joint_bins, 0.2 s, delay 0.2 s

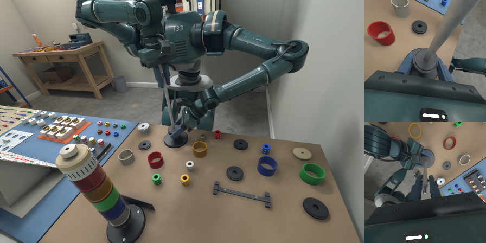R joints 120 -4 -100 80 -58 84 17, 389 102 271, -1 1 -100, 88 -47 -1, 20. L joints 73 62 -103 122 -99 24 -17, 390 104 51, 23 -70 -68, -95 -32 0, 55. Torso joints 374. Base. Camera 857 391 500, -71 -37 -60, -37 92 -13

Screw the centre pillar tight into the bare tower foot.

125 128 131 127 125 131 102 4 128 128 128 128 128 128 128 106 128 128 128 128
